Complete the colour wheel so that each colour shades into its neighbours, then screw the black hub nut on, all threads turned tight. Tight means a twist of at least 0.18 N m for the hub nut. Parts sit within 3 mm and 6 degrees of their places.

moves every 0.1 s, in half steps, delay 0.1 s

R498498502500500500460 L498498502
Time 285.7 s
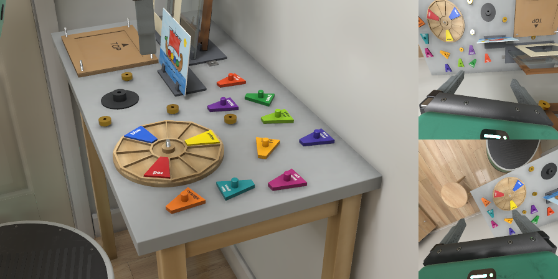C532 R480574433500600499487501599110e426532358 L504564533500600500487500599110e453523609

R503504508500500500460 L494492503
R512512517500498500460 L490482505
R526526534500496500460 L485464510
R542542552500496500463 L479448514
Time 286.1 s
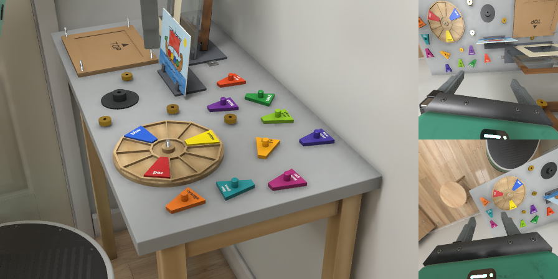C532 R483577436500600500486500599039e430531360 L502560533500600500487500599110e452522609

R555556567500494500500 L474432519
R564566576500492498500e581474564 L470422521
R568570579500492498500e586478574 L468416521e464448504
R568570579500494498500e589490579 L466416522e458438500
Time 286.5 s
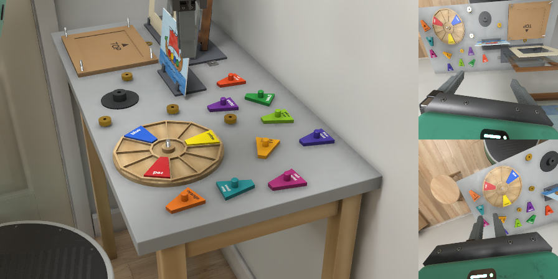C532 R496591451500600499480501598023e446526373 L497545537500600500487500599110e447514611

R568570579502492498500e589502581 L466414520e452434499
R569572581502492498500 L466416520e455442497
R569572581502492498500 L468420519e455446495
R569570581500492498500 L472428519e457452492
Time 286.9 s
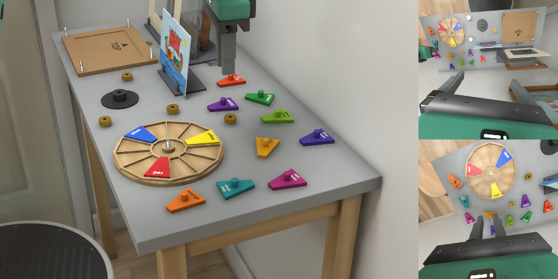C532 R512608469500600499474500597023e463527390 L490526542500600500487500599110e436501611

R570570579500492498500 L478442516e467464491
R570570579502492498500 L483460510e477476492
R566568576502492500500 L490478505e489488495
R561562570502494500500 Le498496496
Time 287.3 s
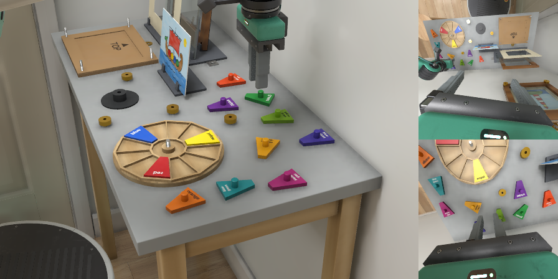C532 R524621484499600500469500595023e477535409 L487519543500600500487500599110e430495610

R548548555502496498500
R532532537500496498500 L496498500
R518514520
hold
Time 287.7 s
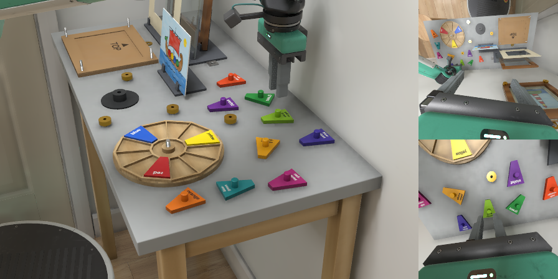C532 R532629493499600499466500594023e482541420 L487519543500600500487500599110e430494609

R500498500502500498500
hold
hold
hold
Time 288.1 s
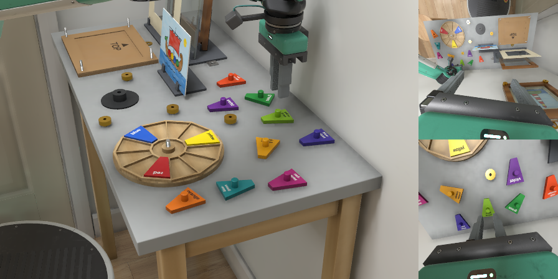C532 R532630493500600500466500594023e482541420 L487519543500600500487500599110e430494609

hold
R498496500 L496498500
hold
R498496500
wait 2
R496518498498500498500
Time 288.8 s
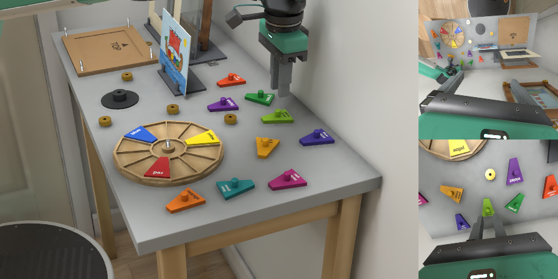C532 R532629493500600500466500594023e482541420 L487519543500600500487500599110e430494610

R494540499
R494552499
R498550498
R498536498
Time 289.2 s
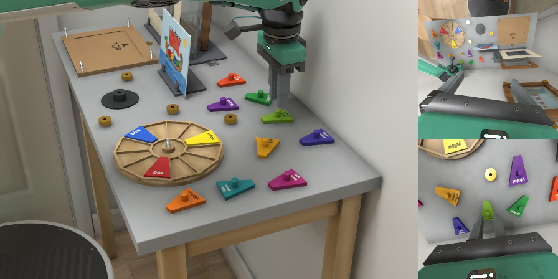C532 R532637492501600499466501594023e483546421 L487519544500600500487500599110e430494610

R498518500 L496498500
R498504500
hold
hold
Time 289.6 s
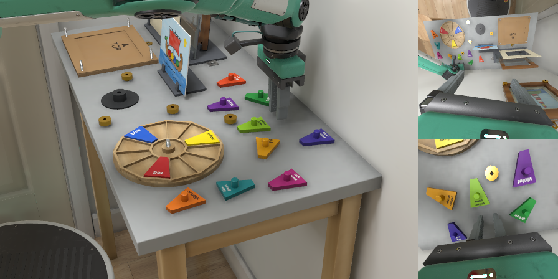C532 R532641492501600499466501594023e484548421 L487519544500600500487500599110e430494610

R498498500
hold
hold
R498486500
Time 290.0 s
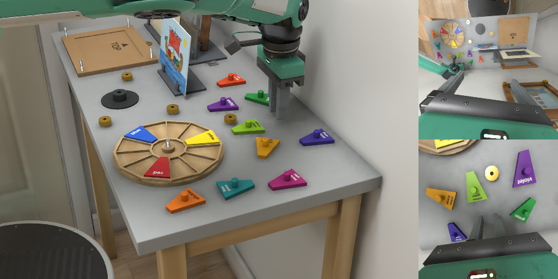C532 R532641492501600499466501594023e484548421 L487519544500600500487500599110e430494610

R496472500
R476462486e490470485
R449462469e482464462
R431472457
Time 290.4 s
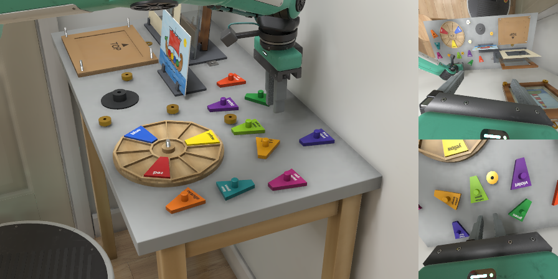C532 R527635490501600499466501594023e481542417 L487519544500600500487500599110e430494610

R427486453
R448498465
R476500486
hold
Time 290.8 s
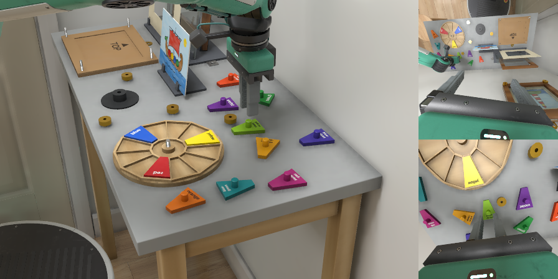C532 R517634483501600500466501594023e477539407 L487519543500600500487500599110e430494610

hold
R500522502498500500500
R500544500
R498542500
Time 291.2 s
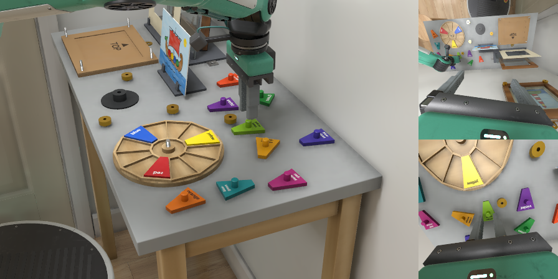C532 R517638483500600499466501594023e478542408 L487519544500600500487500599110e430494610

R500522500
hold
hold
hold
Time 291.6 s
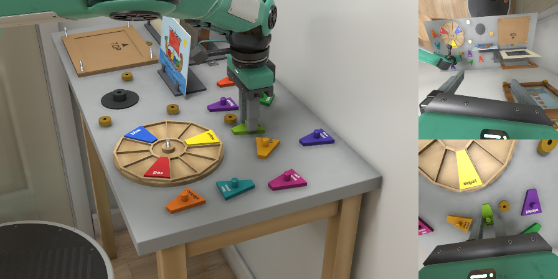C532 R517641483501600499466501594023e479543409 L487519543500600500487500599110e430494610

hold
R498498500500500500477
hold
hold
hold
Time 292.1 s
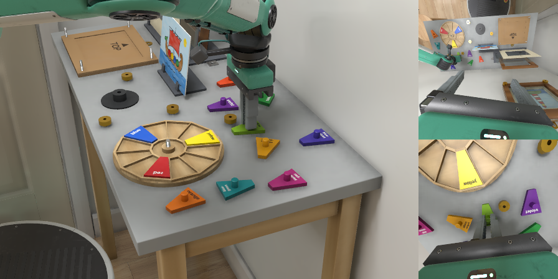C532 R517641483500600499466501594010e479543409 L487519544500600500487500599110e430494610

R498496500
R498480500
R494460501e494478499
R484450498500492500500e489472491
R467454493500482500500e486476483
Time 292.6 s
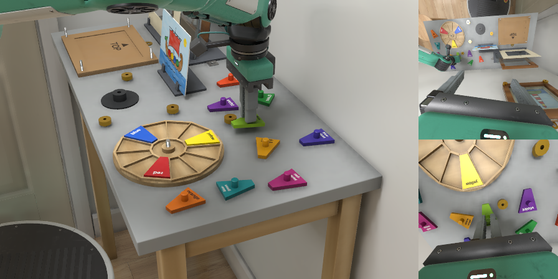C532 R516635483501600499464501593010e477539408 L487519544500600500487500599110e430494610

R440472488500466502500e483484472
R418490482500454502500
R407502479498448500500
R411502479498450500500
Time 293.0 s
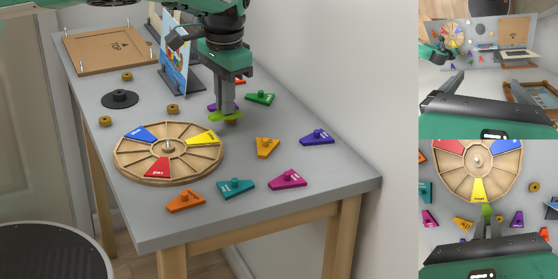C532 R501632479501600499438501579010e473536400 L487519543500600500487500599110e430494610

R430502485500460502500e486498477
R453504491500474502500
R476502496500486500500
hold
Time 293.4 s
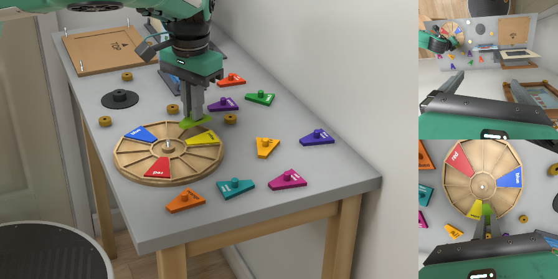C532 R490632477501600499423501564010e471536396 L487519543500600500487500599110e430494609

hold
hold
R500518500
R500534500500502500500
R498532500
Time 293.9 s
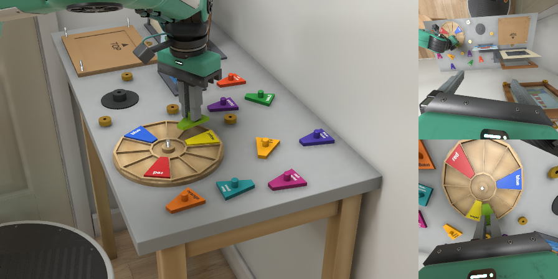C532 R490635477501600499423501564010e472538396 L487519543500600500487500599110e430494609

R498518502
R498508500
R498504500
hold
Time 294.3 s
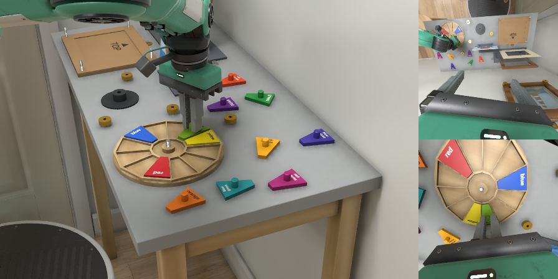C532 R491639477500600499423501564010e472540397 L487519543500600500487500599110e430494609

hold
hold
R498498500500500500512
hold
hold
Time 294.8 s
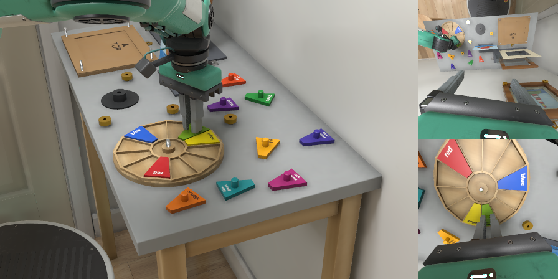C532 R491639477500600499423501564022e472540397 L487519543500600500487500599110e430494609

hold
R496492500
R496482500
R506474499500502498500
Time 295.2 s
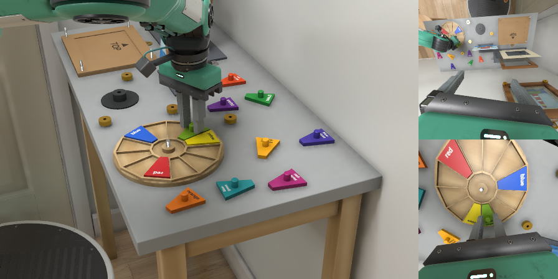C532 R490638477500600499423501564022e472539396 L487519543500600500487500599110e430494609

R522470500502506498500
R548476497504512496500e498492500
R578488494503518494500e505500508
R602496494505524491500e509510511
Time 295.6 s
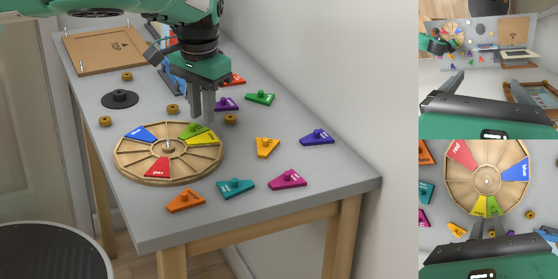C532 R500633476503600501429502570022e471537396 L487519543500600500487500599110e430494610

R620498492507528489500e514516517
R628496491507530489500
R628496491507532489500
R622498491509530489500
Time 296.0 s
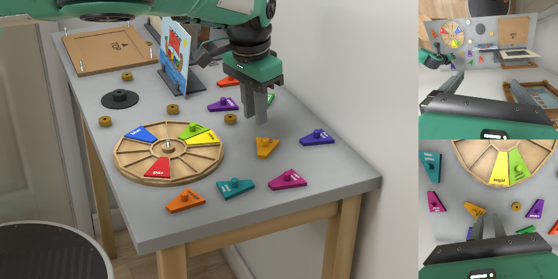C532 R527633475510599504446502584022e474541400 L487519543500600500487500599110e430494610

R614496492509528489500e521522532
R592498493507522491500
R562498496505516493500
R534498499504510496500
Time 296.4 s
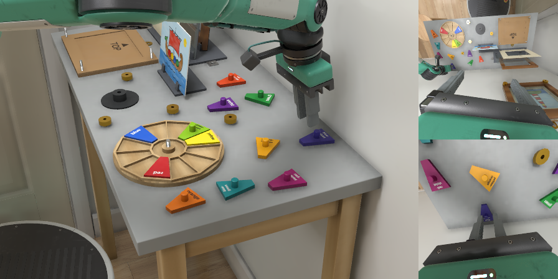C532 R546634473516598507460500592022e478545405 L487519543500600500487500599110e430494610

hold
hold
hold
R498498500
